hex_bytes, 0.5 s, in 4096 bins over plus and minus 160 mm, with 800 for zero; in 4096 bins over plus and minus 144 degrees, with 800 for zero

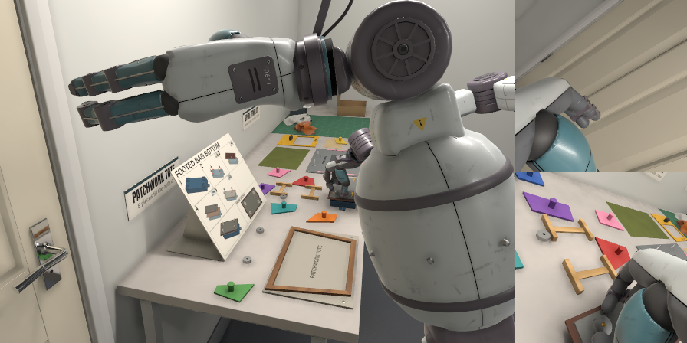R 288 587 1280, 2 100 1, -38 0 93, 15, tips 24 33 133, 26 82 135, 9 55 85. L -120 47 419, -73 9 68, 66 -19 73, 119, tips 21 14 152, 30 -130 154, 6 -130 154. Base. Camera 636, 0 36 93, 100 1 0

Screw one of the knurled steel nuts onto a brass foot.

8178127F98007FF5B5E078008008008008008008007F0846800800800800800800000800800800800800800800800800800800800
